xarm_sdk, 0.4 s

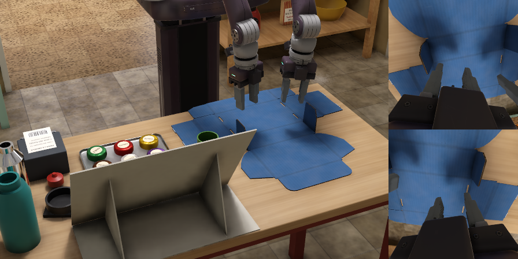R 501 -64 105, 0 6 -100, 31 -95 -5, 44. L 538 69 108, 0 -12 -99, -33 -94 11, 42. Base. Camera 1833 -750 963, -79 30 -54, 37 93 -2
right.set_servo_cartesian([500.5, -64.0, 105.2, -176.9, -1.1, 17.9])
right.set_gripper_position(398)
left.set_servo_cartesian([537.6, 68.5, 107.6, 173.5, -2.3, -19.0])
left.set_gripper_position(377)
base.move(0.0, 0.0, 0.0)

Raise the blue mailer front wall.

right.set_servo_cartesian([460.2, -71.3, 102.5, -179.7, 0.0, 34.8])
right.set_gripper_position(452)
left.set_servo_cartesian([531.6, 69.9, 105.8, 175.3, -2.6, -36.4])
left.set_gripper_position(467)
base.move(0.1, 0.1, 0.0)
